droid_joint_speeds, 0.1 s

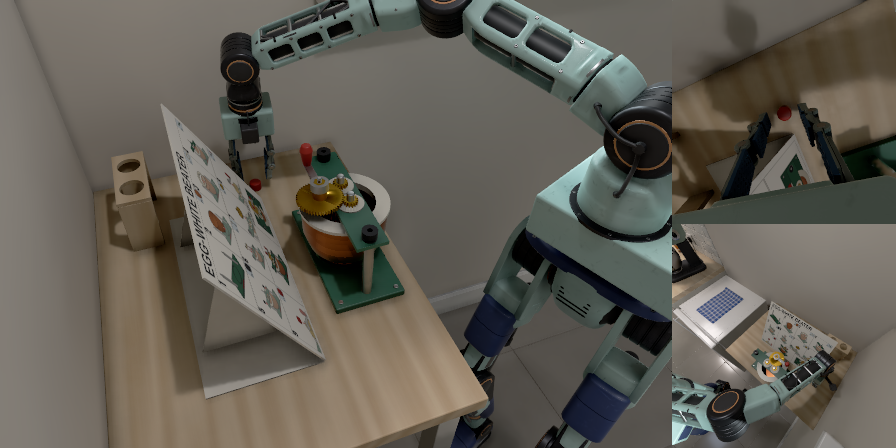R joints -95 -72 -127 60 -65 68 -95, 316 -613 51, -8 -16 -98, -88 47 0, 47. Torso joints 422. Base. Camera 774 192 758, -47 -55 -69, -76 65 0

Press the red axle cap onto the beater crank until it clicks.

[-0.03, -0.11, -0.04, -0.05, -0.05, -0.07, 0.02, 0.66, 0.000, 0.000, 0.000, 0.00]
